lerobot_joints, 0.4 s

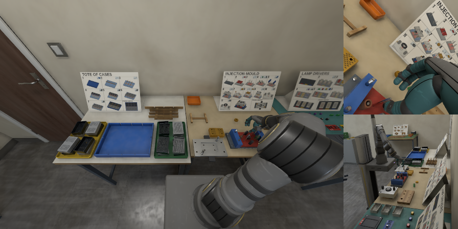R joints 52 11 1 112 44 40 -79, 393 -276 149, 0 0 -100, 100 -5 0, 30, tips 13 18 105, 20 61 105, 5 61 105. Torso joints 554. Base. Head 0 48. Camera 18 158 675, 67 0 -74, 0 -100 0
{"j1.pos": 51.8, "j2.pos": 11.1, "j3.pos": 0.5, "j4.pos": 111.6, "j5.pos": 44.5, "j6.pos": 39.9, "j7.pos": -78.8, "grip.pos": 37, "thumb_x.pos": 12.9, "thumb_y.pos": 18.4, "thumb_z.pos": 104.8, "index_x.pos": 20.1, "index_y.pos": 60.6, "index_z.pos": 105.4, "middle_x.pos": 5.3, "middle_y.pos": 60.9, "middle_z.pos": 105.1, "t1.pos": 554.0, "forward.pos": 0.0, "left.pos": 0.0, "turn_left.pos": 0.0, "pan.pos": 0.0, "tilt.pos": 48.0}

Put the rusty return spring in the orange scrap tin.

{"j1.pos": 51.6, "j2.pos": 12.4, "j3.pos": 1.6, "j4.pos": 116.8, "j5.pos": 49.8, "j6.pos": 31.7, "j7.pos": -81.3, "grip.pos": 36, "thumb_x.pos": 12.8, "thumb_y.pos": 18.6, "thumb_z.pos": 104.7, "index_x.pos": 20.1, "index_y.pos": 59.9, "index_z.pos": 105.4, "middle_x.pos": 5.3, "middle_y.pos": 60.5, "middle_z.pos": 105.1, "t1.pos": 554.0, "forward.pos": 0.0, "left.pos": 0.1, "turn_left.pos": 0.0, "pan.pos": 0.1, "tilt.pos": 48.1}
